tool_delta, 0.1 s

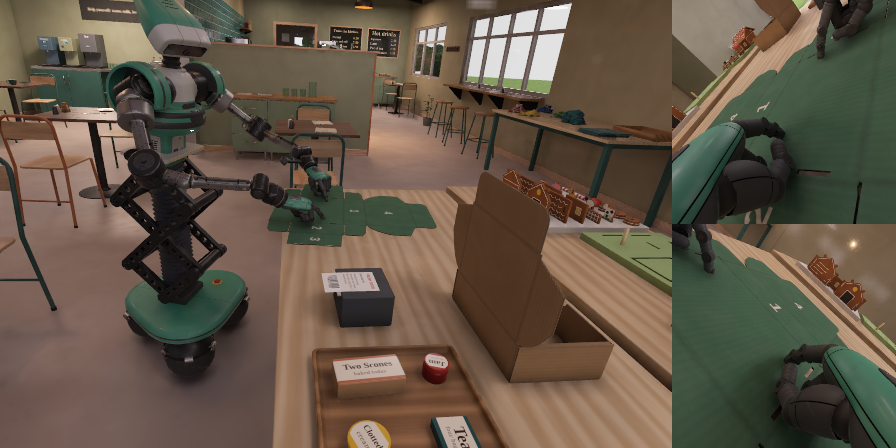R -71 524 1206, 27 96 12, 88 -30 36, 0, tips 33 78 94, 26 112 121, 5 40 64, -10 38 58, -22 37 55. L -37 526 1476, 18 96 -23, -58 29 76, 0, tips 33 -78 95, 29 -113 120, 6 -40 64, -10 -37 59, -22 -37 55. Base. Camera 1315, 2 39 92, 100 -5 0

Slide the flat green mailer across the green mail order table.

R533488502504501496500t500500500i503491503m500500500r500500500l500500500 L491531496496503508500t500500500i499510504m500500501r500500500l500500500
